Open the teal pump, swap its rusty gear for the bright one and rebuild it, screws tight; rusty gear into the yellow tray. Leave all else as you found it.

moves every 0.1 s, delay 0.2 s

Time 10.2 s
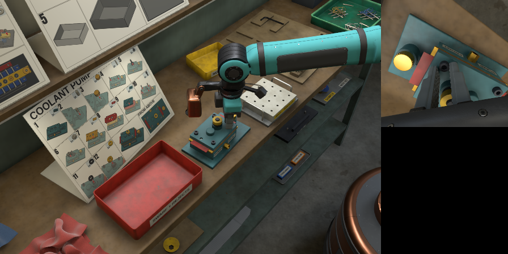C546 R535722469500600500506500400016

R509499498
R500499495
R493499494
R487499494
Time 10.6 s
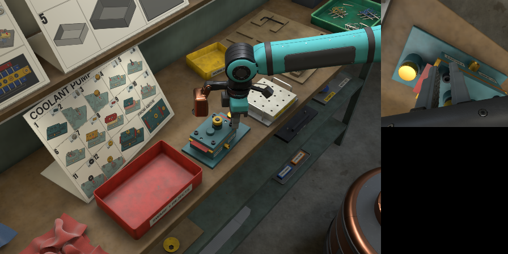C546 R539723469500600500506500400015

R486499496
R488499499
R494499503
R502498506
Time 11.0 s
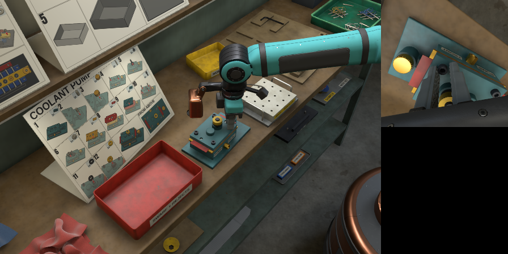C546 R534723468500600500506500400016

R510498508
R515498506
R517498505
R514498502
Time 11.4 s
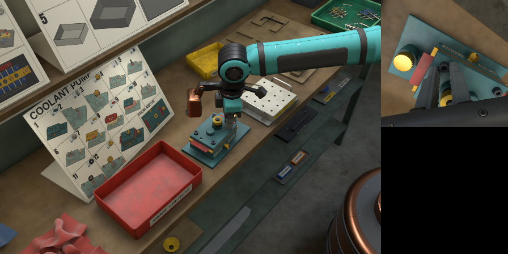C546 R535723469500600500506500400016

R509498498
R501499495
R493499494
R491499495
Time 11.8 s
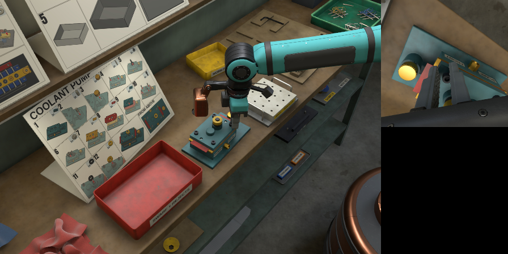C546 R538722469500600500506500400015

hold
hold
hold
hold
